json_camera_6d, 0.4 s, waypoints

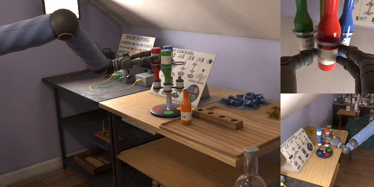R 67 -185 1982, 98 -22 -4, -3 -28 96, 42, tips 0 -32 176, 15 32 178, -15 32 178. Base. Camera 663, -6 -96 -27
{"arm": {"position": [0.067, -0.185, 1.982], "rotation": [0.220, 0.936, 0.275, -0.026, -0.276, 0.961], "gripper": 0.042, "thumb": [0.000, -0.032, 0.176], "index": [0.015, 0.032, 0.178], "middle": [-0.015, 0.032, 0.178]}, "base": [0.000, 0.000, 0.000]}

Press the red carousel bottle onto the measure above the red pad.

{"arm": {"position": [0.065, -0.189, 1.981], "rotation": [0.220, 0.935, 0.276, -0.026, -0.277, 0.960], "gripper": 0.027, "thumb": [0.000, -0.014, 0.170], "index": [0.015, 0.016, 0.174], "middle": [-0.015, 0.018, 0.174]}, "base": [-0.001, 0.000, 0.000]}
